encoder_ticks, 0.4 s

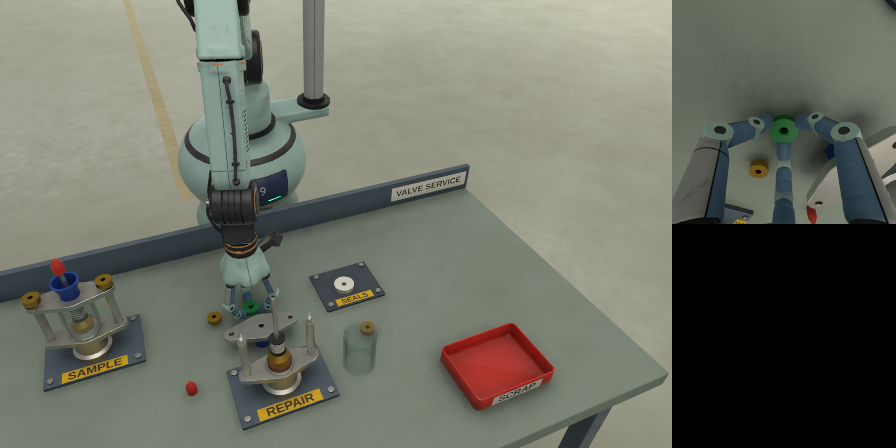R joints 16 43 116 5 16 -20, 409 -121 815, 1 0 -100, 100 -2 1, 29, tips 0 -23 146, 20 11 146, -19 11 146. Torso joints 315. Base. Camera 1126 -243 1566, -73 31 -61, 40 92 0
2229,2538,3371,2109,2228,1821,29,0,-23,146,20,11,146,-19,11,146,315,0,0,2048

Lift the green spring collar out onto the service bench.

2229,2538,3372,2110,2227,1821,41,0,-30,146,25,15,146,-25,14,146,315,0,0,2048
